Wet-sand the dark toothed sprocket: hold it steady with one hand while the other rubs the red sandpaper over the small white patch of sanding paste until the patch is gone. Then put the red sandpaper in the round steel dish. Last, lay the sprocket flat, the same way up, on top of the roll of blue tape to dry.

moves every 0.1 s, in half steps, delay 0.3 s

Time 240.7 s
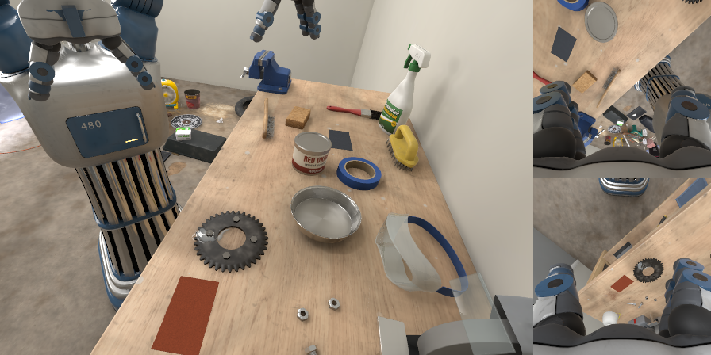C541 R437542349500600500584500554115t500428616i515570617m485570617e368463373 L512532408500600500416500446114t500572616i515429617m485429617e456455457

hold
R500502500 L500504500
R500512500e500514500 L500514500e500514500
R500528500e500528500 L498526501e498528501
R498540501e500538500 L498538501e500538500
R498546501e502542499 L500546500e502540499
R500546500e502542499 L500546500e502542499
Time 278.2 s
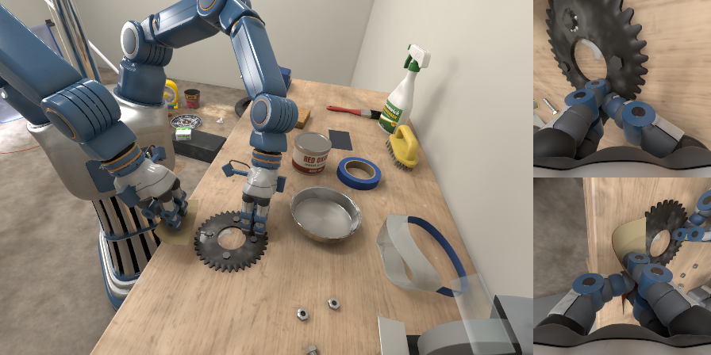C541 R460597332542590493589457486000t500502604i518510620m482512621e377511364 L501608341490590457523545586000t500489606i512476624m484477624e477526427

L501524504
L501516504i498512496
R507502496500496500500 L501506504
R525502495494486500500 L501498502m501506498
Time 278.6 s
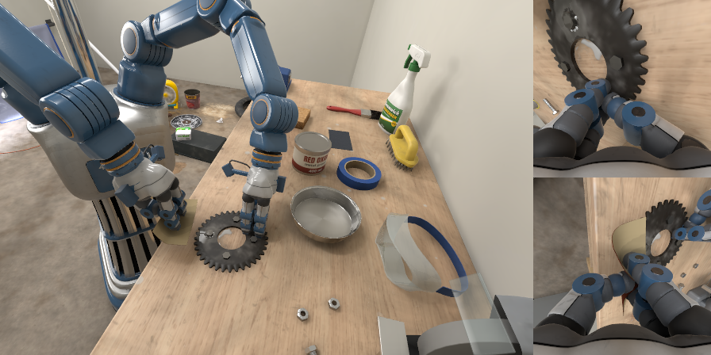C541 R460597332542590493589457486000t500502604i518510620m482512621e376511364 L501608341490590457523545586000t500489606i512476624m484477624e477526427

R542504494487476498500 L501492502504502499500
R557506494483468496500 L507494505498512501500i499509497m500503499
R565504490481464496500 L509496508493522504500i500502499m500501500
R569504489479462494500 L513500510490526503500i501498501m500498501
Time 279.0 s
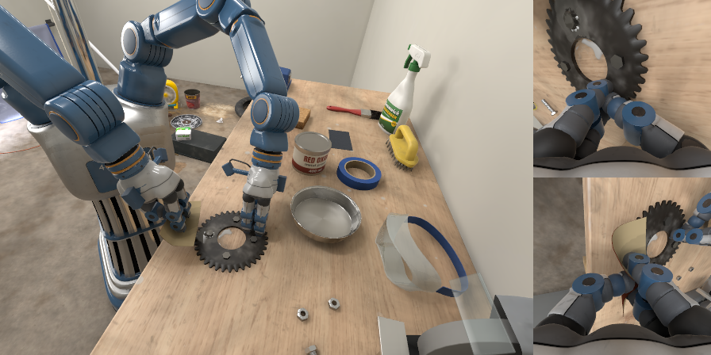C541 R464598331543590494590457494000t500502604i518510620m482512621e377513363 L501608341489591459523542588000t500489606i512480623m485480623e476526426

R565506490481462496500 L513502510490526503500t500500499i501496501m500497501
R550512492485470497500 L508506506493516504500m500497501
R537518495489480496500 L503510503497506503500i500498500
R524522501495490497500 L501514504i499500500
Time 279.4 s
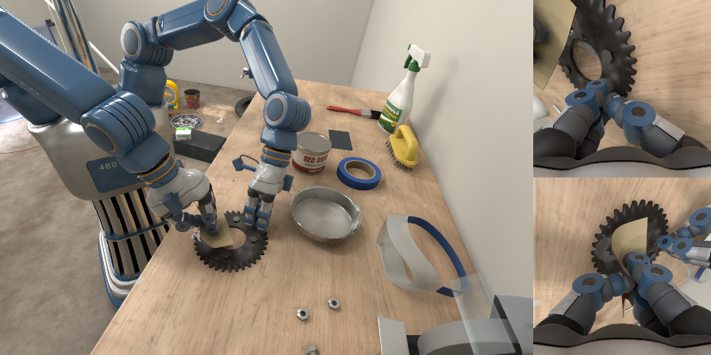C541 R478599328548588494586455525000t500502604i518510620m482512621e385523361 L504607343481588456536548580000t500489606i512478624m485479624e480529429

R514524501 L500516506t500499500m500498500
R513524502 L501520507t500498499
R510524502 L502524506m500499500
R503522503 L501524504t500499500m500502499
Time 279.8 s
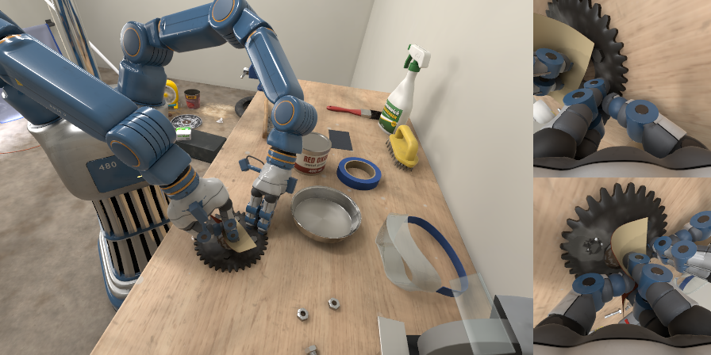C541 R486603328550587495581456539000t500502604i518510620m482512621e391532360 L505609343477586455539550577000t500490605i513475624m484476624e482533430

R497516503 Li499504499
R497512505 Li499506499m500503499
R494510508
R491510505 Li499507498m500504500
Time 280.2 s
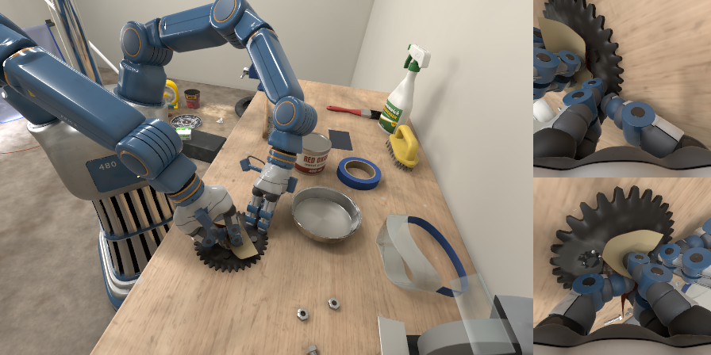C541 R487608328550586494581456539000t500502604i518510620m482512621e393536361 L505610344477586454539552576000t500488605i513472625m484472625e483534431

R489510499 Lm500505499
R488508495 Li499508498m500506499
R488508492 Lm500507499
Lm500506499
